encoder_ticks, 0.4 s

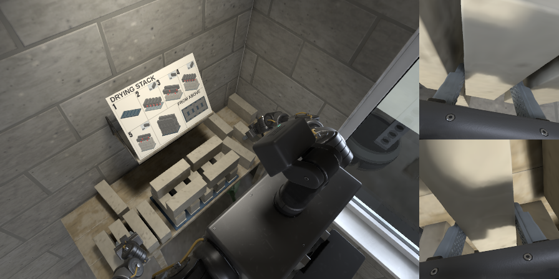R joints 28 45 -57 45 -28 -7 68, 505 -550 763, 39 -1 -92, 1 100 0, 60. L joints 24 44 -84 82 14 -37 77, 471 331 775, 63 -1 -78, 1 100 0, 60. Torso joints 936. Base. Camera 32 297 2068, 38 -41 -83, -67 -74 5
2370,2560,1403,2559,1732,1967,2823,60,2316,2543,1096,2985,2203,1632,2921,60,936,0,0,2048

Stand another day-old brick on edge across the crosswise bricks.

2351,2601,1420,2652,1719,1926,2853,50,2316,2567,1101,3037,2204,1605,2913,50,936,0,0,2048
